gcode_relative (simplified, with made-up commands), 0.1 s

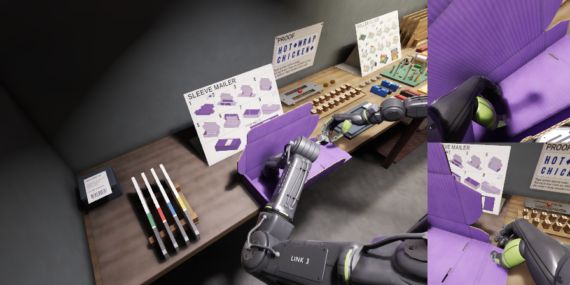R 465 -273 861, 6 54 -84, 100 -4 4, 21, tips 15 29 124, 21 65 125, 4 65 125, -13 65 122, -28 67 109. L 432 6 834, -19 -4 -98, -98 3 18, 45, tips 15 -16 125, 21 -77 125, 4 -77 125, -12 -78 122, -27 -80 109. Base. Camera 116 441 1495, 64 -34 -69, -52 -85 -7

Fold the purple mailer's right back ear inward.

T1 G91 G1 X-0.1 Y0.3 Z0.1 A0.0 B0.0 C0.0 S20.8
T2 G91 G1 X-2.1 Y1.6 Z-4.1 A-0.1 B-0.5 C0.1 S45.1
